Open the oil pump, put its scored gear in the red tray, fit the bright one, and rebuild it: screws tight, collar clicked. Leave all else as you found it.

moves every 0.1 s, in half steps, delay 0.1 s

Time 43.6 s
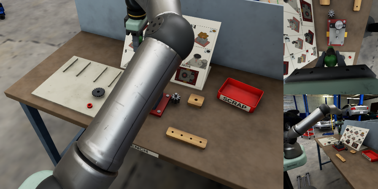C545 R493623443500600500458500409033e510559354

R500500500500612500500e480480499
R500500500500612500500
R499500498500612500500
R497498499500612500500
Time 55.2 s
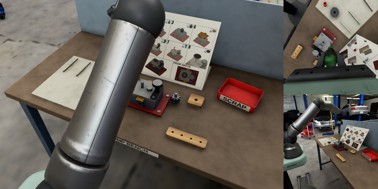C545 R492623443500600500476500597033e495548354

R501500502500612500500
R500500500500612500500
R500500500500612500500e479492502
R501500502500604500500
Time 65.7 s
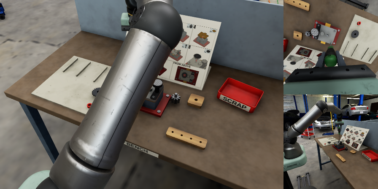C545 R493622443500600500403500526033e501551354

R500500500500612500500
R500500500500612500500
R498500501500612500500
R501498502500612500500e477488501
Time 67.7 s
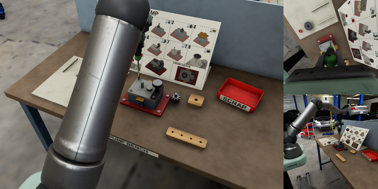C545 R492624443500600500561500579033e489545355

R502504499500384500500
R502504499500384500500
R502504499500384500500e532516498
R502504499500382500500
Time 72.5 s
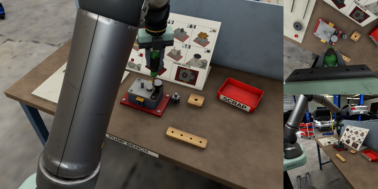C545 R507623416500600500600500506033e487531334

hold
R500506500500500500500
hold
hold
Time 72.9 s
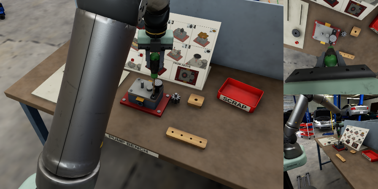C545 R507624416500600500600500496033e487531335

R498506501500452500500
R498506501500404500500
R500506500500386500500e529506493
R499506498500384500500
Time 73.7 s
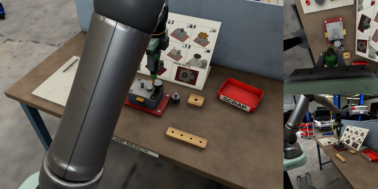C545 R507624416501600500539500592033e494532332

R501504497500384500500e536512492
R501504497500384500500
R504504499500386500500
R502504499500386500500e540522493
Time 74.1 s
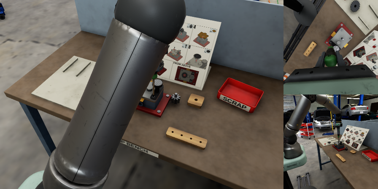C545 R507624415500600500456500590033e501535330

R502504499500386500500
R504504499500386500500
R502504499500386500500e545528495
R503504501500386500500
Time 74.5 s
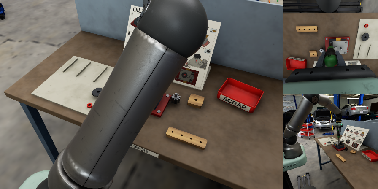C545 R507624415500600500403500525033e509539329

R503504501500386500500
R503504501500386500500e542536496
R503504501500386500500
R503504501501386502500e542540498
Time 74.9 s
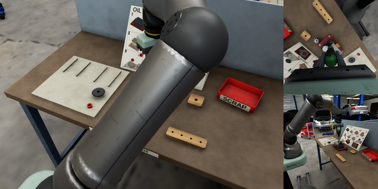C545 R507624415501600500418501443033e517546328

R503504501500386500500
R501504502500386500500e539544502
R503504501501386502500
R503502501501394502500
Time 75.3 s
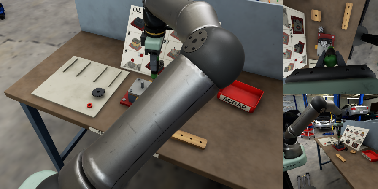C545 R507624416501600500489500401033e526554328

R500496500500434500500
R500488500500484500500
R502488499500542500500e492486497
R502494499500588500500e481472495
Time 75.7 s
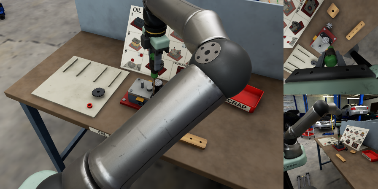C545 R507623416500600500536500407033e529558328

R499498498500608500500
R499500498500612500500
R500500500500612500500e467466498
R500500500500612500500
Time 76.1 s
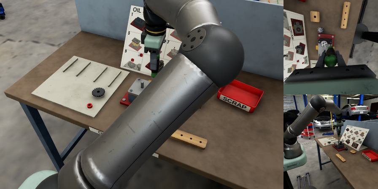C545 R508623415500600500463500407033e523550327

R499498498500612500500
R497498499500612500500e464468501
R498500501500612500500
R500500500500612500500
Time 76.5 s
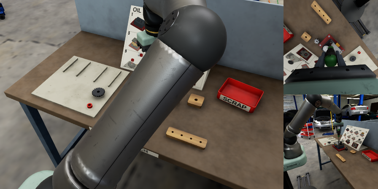C545 R507623415500600500405500467033e515543328

R497498499500612500500e463476504
R497498499500612500500
R500500500500612500500
R498500501500612500500e466482507
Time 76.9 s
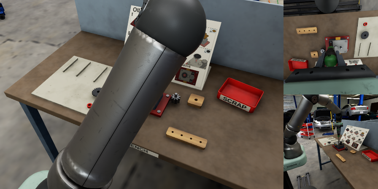C545 R507623415500600500413500550033e506537329

R501500502500612500500
R503500501500612500500
R499498503500612500500e471488507
R498500501500612500500
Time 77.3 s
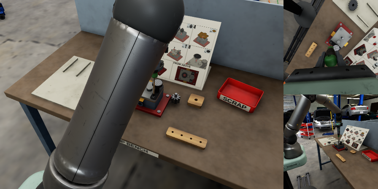C545 R507623416500600500481500598033e498534331

R500500500500612500500
R500500500500612500500e474492506
R501500502499612498500
R503502501499604498500
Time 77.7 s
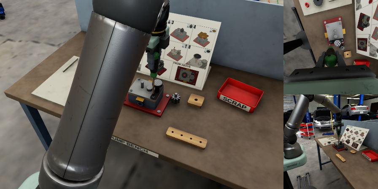C545 R507623416499600500562500578033e492532333

R498506501502564499500
R500510500
R502508499500502500500
hold
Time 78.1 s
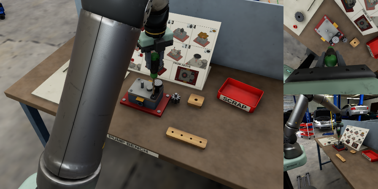C545 R507624416500600500592500539033e489531334

R500504500500500500500
hold
R500504500500492500500
R500504500500452500500e518506497
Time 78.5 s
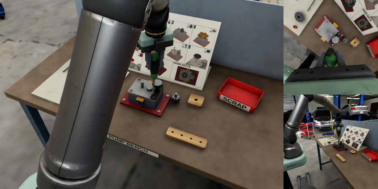C545 R507624416500600500592500538033e489531334

R500504500500408500500
R500504500500390500500
R499504498500386500500
R499504498500386500500e535512491
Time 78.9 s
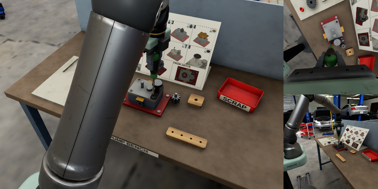C545 R507624416500600500558500582033e493532333

R502504499500386500500
R502504499500386500500
R502504499500386500500e538516492
R502504499500384500500
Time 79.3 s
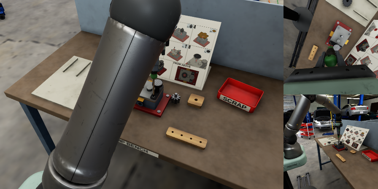C545 R507624415500600500466500594033e501535330

R504504499500384500500
R502504499500386500500e540522493
R502504499500386500500
R504504499500386500500
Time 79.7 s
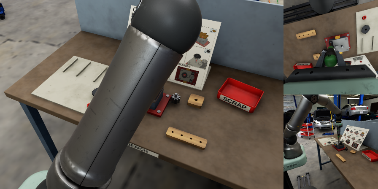C545 R507624415500600500411500545033e507538329

R502504499500386500500e545532495
R503504501500384500500
R504504500501384502500
R503504501500386500500e542538498
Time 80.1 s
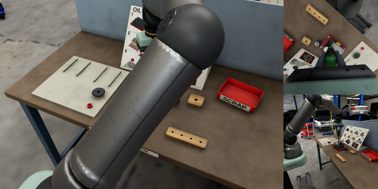C545 R507624415500600500412500452033e518546328

R501504502500386500500
R503504501500386500500
R502504499501386502500e539542500
R503504501501386502500
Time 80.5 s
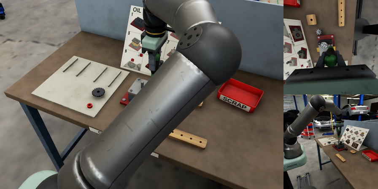C545 R507624416500600500468500405033e523551328

R501502502500394500500
R500496500500432500500e520526501
R502488499500482500500
R502488499501542502500
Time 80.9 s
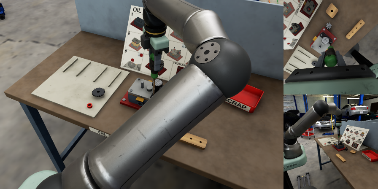C545 R507624416501600500537500407033e529559328

R500494500500590500500
R499500498500608500500e471462497
R499500498500612500500
R499500498500612500500e467464498
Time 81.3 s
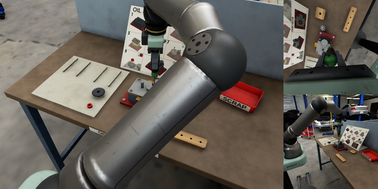C545 R508622416500600500483500401033e525553327

R498498501500612500500
R500498500500612500500
R499498498500612500500e464470501
R497500499500612500500
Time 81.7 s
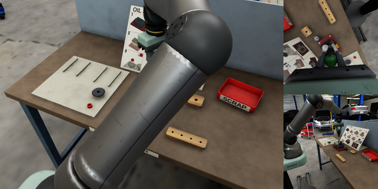C545 R508622415500600500414500448033e517544327

R500500500500612500500
R498498501500612500500e463474504
R498500501500612500500
R500502500500612500500
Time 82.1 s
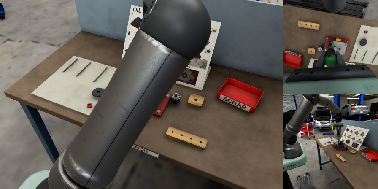C545 R507622415500600500409500541033e506537329

R498498501500610500500e465482505
R498498501500612500500
R500500500500612500500
R501500502500612500500e471488507
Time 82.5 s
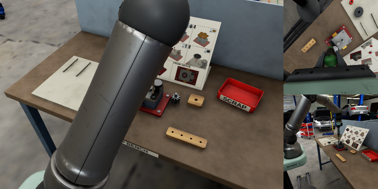C545 R507623415500600500461500592033e500535330

R501500502500612500500
R501500502500612500500
R498498501500612500500e474492506
R500498500500612500500
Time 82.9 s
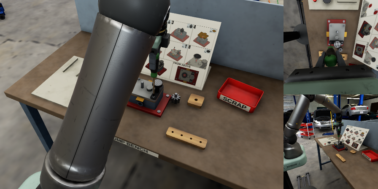C545 R507623416499600500544500590033e493532332

R503502501499604498500
R501508502499564498500
R500512500
R501510497
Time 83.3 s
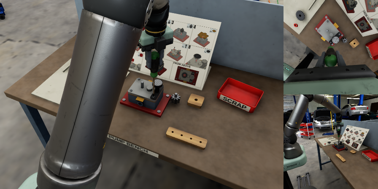C545 R507623416500600500592500540033e489531334

R500504500500500500500
R500504500
hold
R500504500500492500500
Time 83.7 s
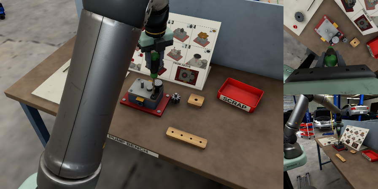C545 R507624416500600500592500539033e489531334

R500504500500452500500e517504495
R500504500500408500500
R501504497500390500500
R499504498500386500500e531510490
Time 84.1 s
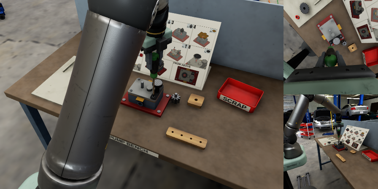C545 R507624416500600500573500568033e491532333

R501504497500384500500
R502504499500386500500
R502504499500386500500e536514492
R502504499500384500500
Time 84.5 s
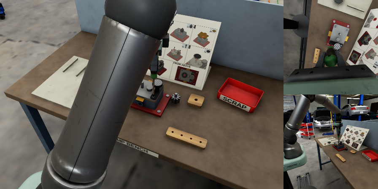C545 R507624416500600500497500600033e497533331

R502504499500386500500
R502504499500386500500e540520493
R502504499500384500500
R504504499500386500500e544526491
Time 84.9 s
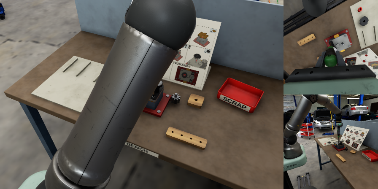C545 R507624415500600500423500563033e505537330

R502504499500386500500
R503504501500384500500
R503504501500384500500e543534496
R503504501500386500500
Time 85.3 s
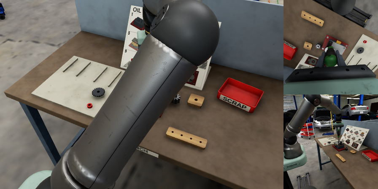C545 R507624415500600500402500483033e513542328

R503504501501386502500
R503504501501386502500e542540498
R503504501500386500500
R503504501500386500500e539544502
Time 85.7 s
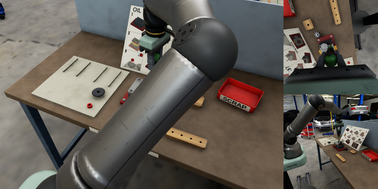C545 R507624416500600500458500409033e524552328

R501504502500386500500
R503502501501392502500
R502496499501432502500
R502488499500484500500
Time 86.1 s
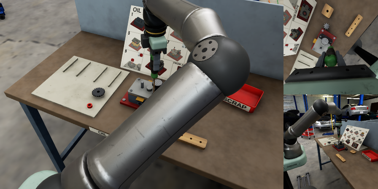C545 R508624416500600500535500406033e529558328

R500488500500542500500e490486497
R500496500500588500500e481474497
R501500497500608500500
R499498498500612500500
